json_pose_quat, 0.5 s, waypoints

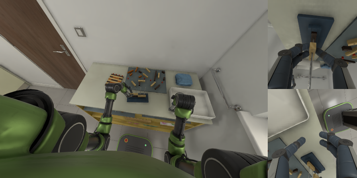R 418 -218 156, 0 0 -100, -97 26 0, 34, tips 0 -26 146, 12 25 147, -12 25 147. L 499 125 88, 8 -55 -83, 98 18 -2, 12, tips 0 15 145, 12 -14 147, -12 -14 147. Base. Camera 101 15 801, 53 11 -84, 21 -98 0
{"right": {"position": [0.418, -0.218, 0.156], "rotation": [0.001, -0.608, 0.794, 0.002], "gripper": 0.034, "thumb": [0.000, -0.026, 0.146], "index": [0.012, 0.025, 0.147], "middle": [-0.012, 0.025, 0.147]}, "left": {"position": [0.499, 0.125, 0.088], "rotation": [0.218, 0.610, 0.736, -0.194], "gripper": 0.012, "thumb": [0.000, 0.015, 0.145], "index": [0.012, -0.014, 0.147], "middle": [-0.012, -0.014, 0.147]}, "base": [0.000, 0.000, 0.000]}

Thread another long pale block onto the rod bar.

{"right": {"index": [0.012, 0.026, 0.147]}, "left": {"position": [0.499, 0.126, 0.085], "rotation": [0.183, 0.619, 0.746, -0.163], "gripper": 0.000, "thumb": [0.000, 0.011, 0.144], "index": [0.012, -0.011, 0.146], "middle": [-0.012, -0.011, 0.146]}}
